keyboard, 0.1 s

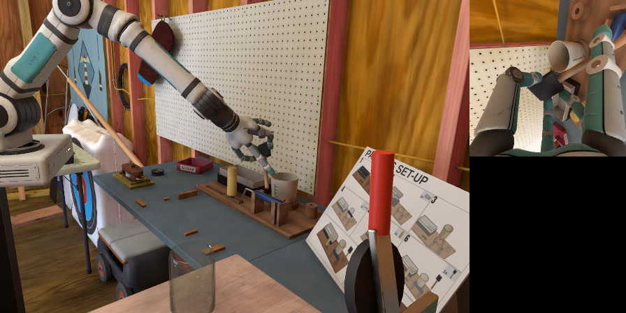R 88 271 1076, 62 61 49, -78 49 38, 41, tips 0 -29 146, 100 -33 140, 17 23 146, -16 23 147, -89 -29 145. Base. Camera 480, 0 26 96, 100 -2 0

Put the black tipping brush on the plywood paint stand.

> d11 r4 s5 i3 e1 l1 x15
